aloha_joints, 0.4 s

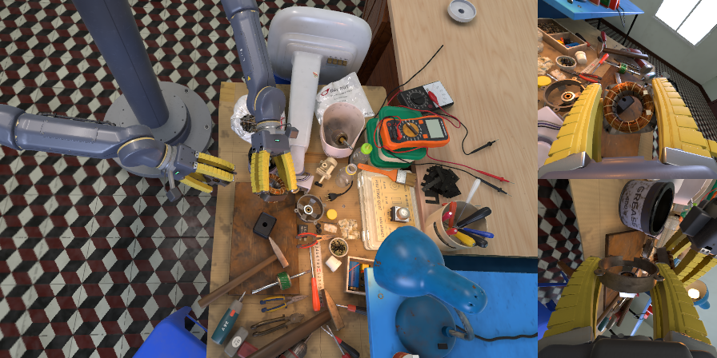R joints 21 34 -47 88 40 -33 -80, 636 -179 99, 67 42 -61, 45 43 79, 78. L joints 41 -2 -55 36 -27 13 -95, 776 -123 139, 70 -67 -26, -47 -70 55, 76. Camera 894 -395 952, -17 33 -93, 78 62 7
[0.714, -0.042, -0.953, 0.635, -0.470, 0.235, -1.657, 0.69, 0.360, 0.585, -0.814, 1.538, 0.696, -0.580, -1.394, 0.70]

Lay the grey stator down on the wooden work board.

[0.781, -0.012, -1.190, 0.664, -0.465, 0.122, -1.509, 0.60, 0.225, 0.504, -0.736, 1.599, 0.303, -0.540, -1.475, 0.61]
